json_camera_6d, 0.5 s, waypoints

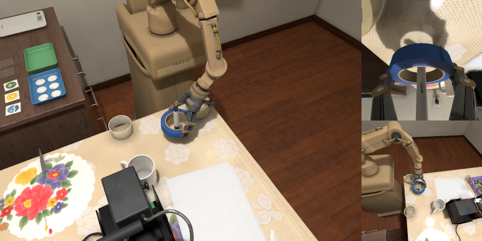R -8 2 868, -49 70 52, 39 71 -58, 104, tips 0 -61 123, 10 57 124, -10 58 123. Camera 738, -2 -63 -77
{"arm": {"position": [-0.008, 0.002, 0.868], "rotation": [0.776, 0.083, 0.625, 0.391, 0.713, -0.581], "gripper": 0.104, "thumb": [0.000, -0.061, 0.123], "index": [0.010, 0.057, 0.124], "middle": [-0.010, 0.058, 0.123]}}

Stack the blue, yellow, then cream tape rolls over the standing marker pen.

{"arm": {"position": [-0.008, 0.031, 0.903], "rotation": [0.780, 0.079, 0.621, 0.395, 0.708, -0.585], "gripper": 0.090, "thumb": [0.000, -0.021, 0.127], "index": [0.010, 0.025, 0.126], "middle": [-0.010, 0.026, 0.126]}}
